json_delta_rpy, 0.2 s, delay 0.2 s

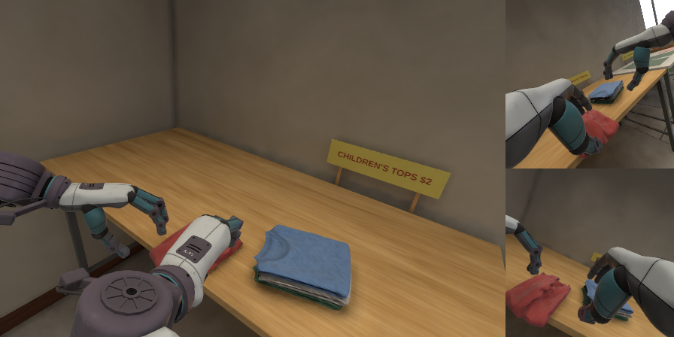R 684 -143 946, 52 23 -82, 84 6 54, 66, tips 21 15 153, 30 101 154, 6 101 154. L 654 31 912, 28 -41 -87, -79 41 -45, 66, tips 21 -15 153, 30 -101 155, 6 -101 154. Base. Camera 408 -396 1321, 75 49 -44, 58 -81 9

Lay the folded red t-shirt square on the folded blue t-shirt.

{"right": {"position": {"x": -0.2, "y": 22.9, "z": -12.7}, "rotation": {"roll": 1.9, "pitch": -2.5, "yaw": 0.2}}, "left": {"position": {"x": 8.3, "y": 9.8, "z": -3.8}, "rotation": {"roll": -2.4, "pitch": -3.0, "yaw": 4.9}, "grip": 0.55}}
